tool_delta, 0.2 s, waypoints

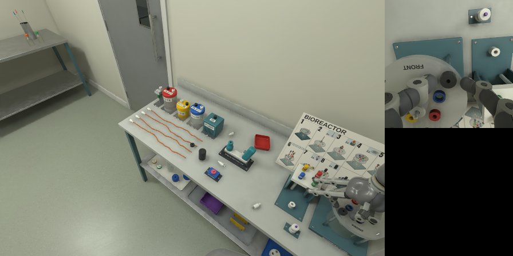R 554 696 268, 0 100 0, -68 0 73, 34, tips 0 -30 176, 30 121 160, 0 27 178, -30 125 157. Base. Camera 877, 0 72 70, 100 0 0

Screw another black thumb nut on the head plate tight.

R501500500500500447501t500500500i500504496m500500500r500500500 B500500500
